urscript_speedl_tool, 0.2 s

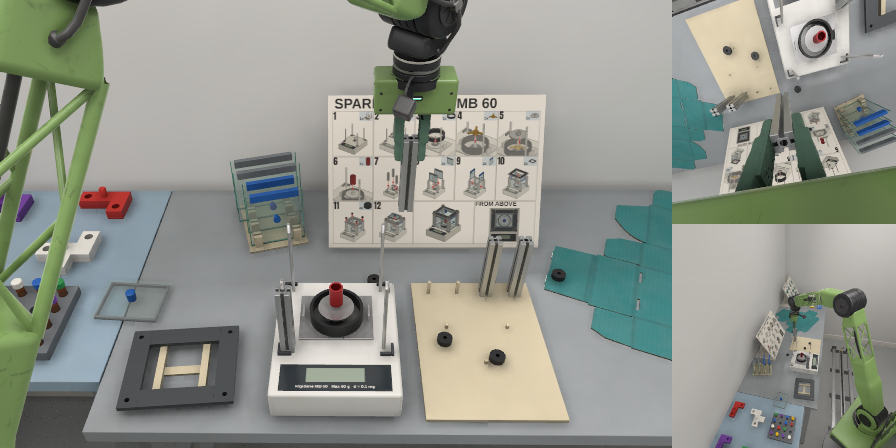R 103 499 756, 0 100 0, -100 0 2, 22. Base. Camera 814, -1 64 77, 100 1 0

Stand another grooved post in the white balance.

speedl(in_tool([0.038, 0.241, -0.044, 0.02, 0.00, 0.00]), a=5)
rq_move(226)
set_base([0.000, 0.000, 0.00])
